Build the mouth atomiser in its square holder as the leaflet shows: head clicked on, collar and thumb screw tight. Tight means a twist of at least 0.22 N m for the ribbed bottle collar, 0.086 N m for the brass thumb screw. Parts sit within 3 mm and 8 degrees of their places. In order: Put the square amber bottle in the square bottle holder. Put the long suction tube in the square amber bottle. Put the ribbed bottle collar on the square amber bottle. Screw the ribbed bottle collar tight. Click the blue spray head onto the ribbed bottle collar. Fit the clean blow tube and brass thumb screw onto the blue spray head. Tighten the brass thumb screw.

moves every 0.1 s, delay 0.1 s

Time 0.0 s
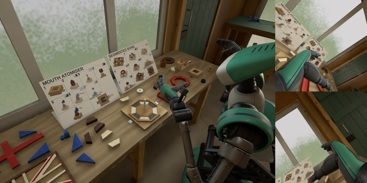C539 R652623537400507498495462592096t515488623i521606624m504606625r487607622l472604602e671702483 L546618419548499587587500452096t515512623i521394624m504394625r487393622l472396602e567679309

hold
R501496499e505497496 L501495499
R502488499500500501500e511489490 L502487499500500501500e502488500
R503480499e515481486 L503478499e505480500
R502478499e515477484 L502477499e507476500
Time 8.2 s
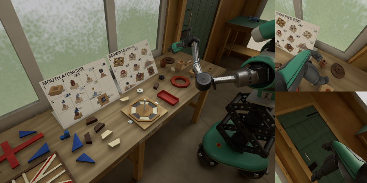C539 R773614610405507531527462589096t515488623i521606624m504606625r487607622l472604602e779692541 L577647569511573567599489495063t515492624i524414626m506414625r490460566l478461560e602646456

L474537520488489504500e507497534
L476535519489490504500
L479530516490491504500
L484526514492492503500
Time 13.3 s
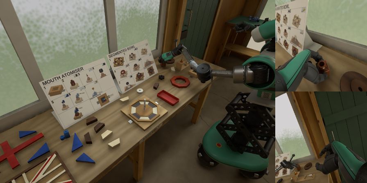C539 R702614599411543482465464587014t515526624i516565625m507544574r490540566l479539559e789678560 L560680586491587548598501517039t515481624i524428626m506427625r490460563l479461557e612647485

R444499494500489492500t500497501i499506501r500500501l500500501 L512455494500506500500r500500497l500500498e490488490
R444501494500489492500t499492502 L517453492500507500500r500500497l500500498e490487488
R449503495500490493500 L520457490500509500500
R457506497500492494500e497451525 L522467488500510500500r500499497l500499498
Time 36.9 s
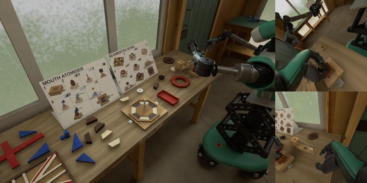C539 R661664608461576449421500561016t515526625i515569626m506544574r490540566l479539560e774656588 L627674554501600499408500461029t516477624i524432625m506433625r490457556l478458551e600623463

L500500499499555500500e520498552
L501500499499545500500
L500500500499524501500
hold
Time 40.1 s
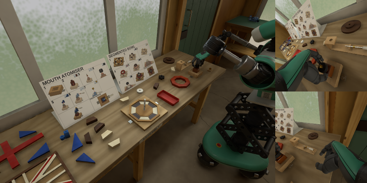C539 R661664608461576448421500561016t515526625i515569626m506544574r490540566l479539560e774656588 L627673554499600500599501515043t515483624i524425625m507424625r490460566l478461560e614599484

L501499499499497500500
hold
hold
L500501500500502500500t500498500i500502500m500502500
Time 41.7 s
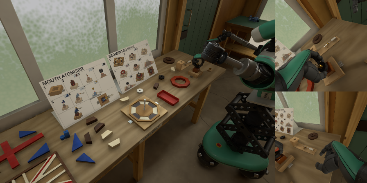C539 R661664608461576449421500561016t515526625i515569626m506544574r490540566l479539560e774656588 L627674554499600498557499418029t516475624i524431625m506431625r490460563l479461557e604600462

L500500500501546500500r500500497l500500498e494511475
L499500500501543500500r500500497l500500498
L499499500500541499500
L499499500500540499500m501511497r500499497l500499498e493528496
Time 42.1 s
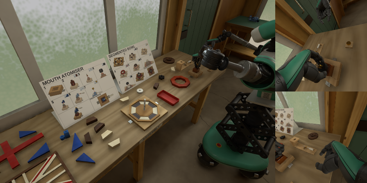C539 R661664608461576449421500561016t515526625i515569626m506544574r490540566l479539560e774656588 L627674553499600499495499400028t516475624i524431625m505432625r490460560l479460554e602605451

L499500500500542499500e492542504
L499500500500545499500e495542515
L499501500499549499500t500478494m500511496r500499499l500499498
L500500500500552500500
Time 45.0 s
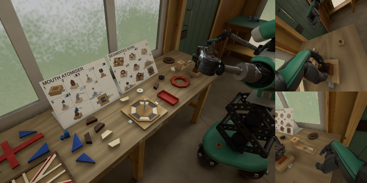C539 R661664608461576449421500561016t515526625i515569626m506544574r490540566l479539560e774656588 L627674554500600499482499402043t515483624i524424625m506424626r490459565l478460557e600612450

L501500501500455500500
L500499501500450501500
L500499501500446501500l501500501e508490540
L501499501500445501500
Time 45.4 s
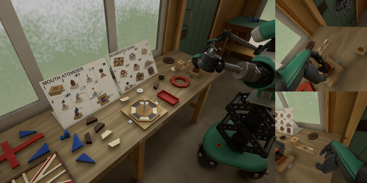C539 R661664608461576448421500561016t515526625i515569626m506544574r490540566l479539560e774656588 L627675553500600499545499411043t515483624i524424625m506424626r490460566l478461559e601610456

L501500501499445501500e515492550
L501500500499446500500
L500499500499446501500
L501500499498446500500e523499544
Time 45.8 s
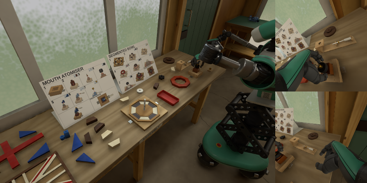C539 R661664608461576449421500561016t515526625i515569626m506544574r490540566l479539560e774656588 L627674554500600500595500468043t515483624i524424625m506424626r490460566l479461560e606607475

L502501499498461500500e521492532
L502499500499482501500
hold
hold
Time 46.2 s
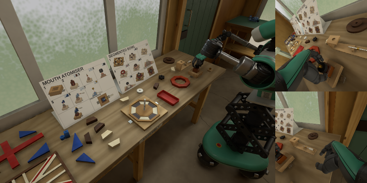C539 R661664608461576448421500561016t515526625i515569626m506544574r490540566l479539560e774656588 L627674554499600500598501521043t515482624i524424625m506424626r490460566l479461560e613606487

L500500499499502500500t500499500i500502500m500502500
L500500499499504500500t500495500i500505500m500506500
L500499499500506500500i500505500
L500499499500507499500t500495500i500505500m500506500
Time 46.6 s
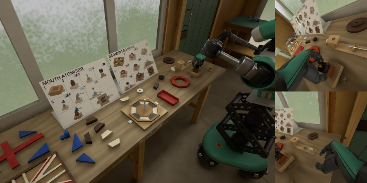C539 R661664608461576448421500561016t515526625i515569626m506544574r490540566l479539560e774656588 L627674554499600499598501519040t515481624i524426625m506426626r490460566l479461560e613606487

L500499500500512500500t500496500i500505500m500506500
L500500500500519500500t500496500i499506500m500501500
L500500500500533500500t500496499i499502499m500503498e488494475
L500500499500546499500t500487497i499505498m500506497r500500498l500500498
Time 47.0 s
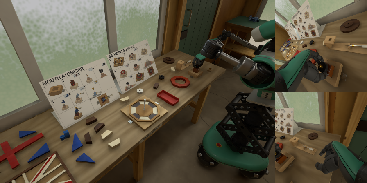C539 R661664608461576448421500561016t515526625i515569626m506544574r490540566l479539560e774656588 L627674554499600499600501502032t516478625i524431626m506431626r490460566l479461560e611605483

L500500499500553500500t501479494i499509497m500510496r500500497e481499454
L500500499501554500500t501477493i499511497m500511496l501500497
L500500499501554500500i499512497r500500497e485508451
L500500499500553499500m499511496r500500497l501499498
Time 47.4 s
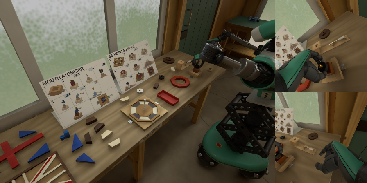C539 R661664608461576448421500561016t515526625i515569626m506544574r490540566l479539560e774656588 L627675554499600499577500436029t516476624i524431625m506432625r490460564l479461558e604605466

L500499500500550499500t500479494l500500498e493508465
L500500500501546499500r500500497l500500498e496503475
L500500499501543499500
L499500500500541499500r500499497l500499498
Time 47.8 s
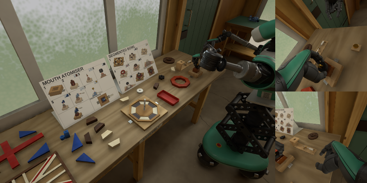C539 R661664608461576449421500561016t515526625i515569626m506544574r490540566l479539560e774656588 L627675554499600499516499401029t516475624i524431625m506432625r490460561l479460555e601607452

L499499500500541499500
L500500500500543500500e495533507
L499500500500547500500r500499498l500499498e496540516
L499500500500550499500
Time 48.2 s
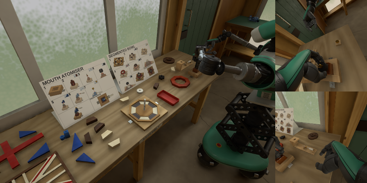C539 R661664608461576449421500561016t515526625i515569626m506544574r490540566l479539560e774656588 L627675554499600499457498410029t515475624i524431625m506432625r490459558l478459553e599616451

L500500500500553499500
L500500500500554500500r499499499
L500500500500555500500e513505549
L500500500500555500500
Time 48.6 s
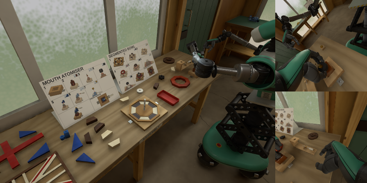C539 R661664608461576449421500561016t515526625i515569626m506544574r490540566l479539560e774656588 L627675554500600500407499462029t515475624i524431625m506432625r490458557l478458551e600626465

L500500501500554501500e522493551
L500500501499541501500
L500499500499520501500
hold
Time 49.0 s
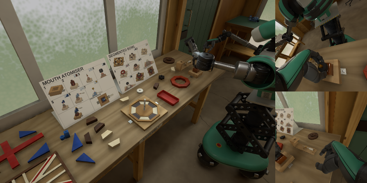C539 R661664608461576449421500561016t515526625i515569626m506544574r490540566l479539560e774655588 L627675554500600500405501533029t515475624i524431625m506432625r490458556l478458551e608625484

Lt500486496i499509498m501507498r500499499
L500499499500500501500
hold
Lt500489498i499506499m500505499
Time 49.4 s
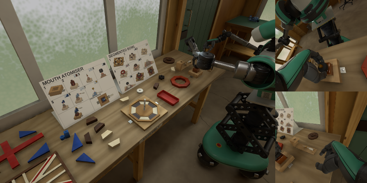C539 R661664608461576448421500561016t515526625i515569626m506544574r490540566l479539560e774656588 L627675554500600499407500537030t515476624i524431625m507432625r490457556l478458551e608625485

L500499500500498500500t500497500i500502500m499502500
L500500500500495500500t500501500i500499500m499500500
L500500500500490500500t500501500i500498500m500499500
L500500499500482500500t500501500i500497500m500498500
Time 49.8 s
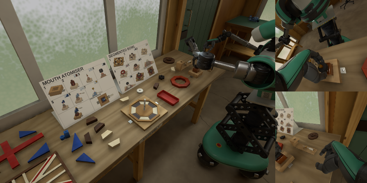C539 R661664608461576448421500561016t515526625i515569626m506544574r490540566l479539560e774656588 L627675554500600499406500534032t515478624i524431625m506431626r490457556l478458551e608625484

L500500499500468501500t501501500i500497500m500497500e486498471
L499499499500455501500t501504500i500496500m500494500r500501502l500501502
L499499499501449500500r500500504l501502503
L500499499501447499500t500503500r500501504l501502505e486494451
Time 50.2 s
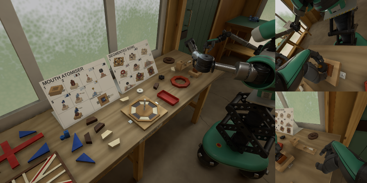C539 R661664608461576448421500561016t515526625i515569626m506544574r490540566l479539560e774656588 L626675554498600499400498492037t515479624i524427625m506427626r490457556l478459551e603625474

L501499499501447499500i499499500r500502506l500500504
L501499499501448500500r500502505l500500502
L501499500501451500500r500500503l500500502e498482468
L501499500501454500500r500500502
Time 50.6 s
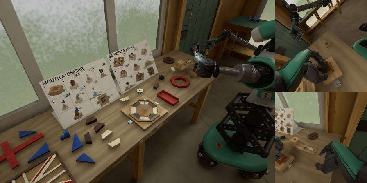C539 R661664608461576448421500561016t515526625i515569626m506544574r490540566l479539560e774656588 L627675554499600498433498426043t515482624i524425625m506424626r490459563l478460556e599621455

L501499500501456500500r500500502l500500502
L501500499501458500500
L501500499500457500500l501500501e501495503
L501500500500454500500
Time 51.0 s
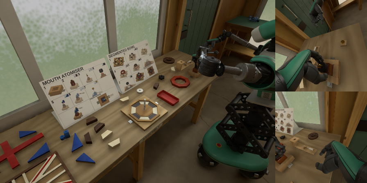C539 R661664608461576448421500561016t515526625i515569626m506544574r490540566l479539560e774656588 L627675553500600499491499400043t515482624i523425625m506424626r490459565l478460558e599614449

L501499501500451501500l501500501
L500499501500448501500l500501501
L500499501500447501500e509492544
L500500501500447501500
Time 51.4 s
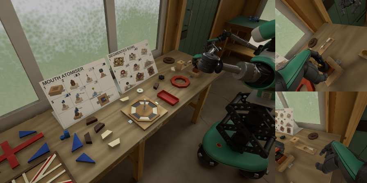C539 R661664608461576449421500561016t515526625i515569626m506544574r490540566l479539560e774656588 L627675553501600499556499417043t515482624i523425625m506424626r490459566l479461559e600613458

L501500501499447501500e517491550
L501500500499447501500e521494550
L501499500499452501500e521494542
L501500499498470500500
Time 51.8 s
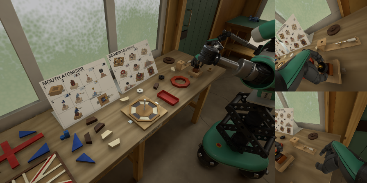C539 R661664608461576449421500561016t515526625i515569626m506544574r490540566l479539560e774656588 L627675554500600501598500479043t515482624i523425625m506424626r490459566l478461560e606610477

hold
L500500499499498500500
hold
hold
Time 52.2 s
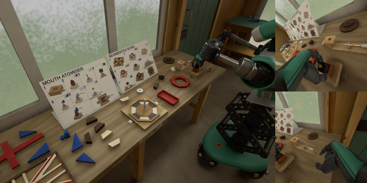C539 R661664608461576448421500561016t515526625i515569626m506544574r490540566l479539560e774656588 L627675554500600499600500505043t515482624i523425625m506424626r490459566l478461560e610609484

L500499500500502500500t500497500i500503500m500504500
L500499500500504500500t500495500i500505500m500506500
L500500499500506500500
L500500499500508500500t499496500i500505500m500506500e499496496
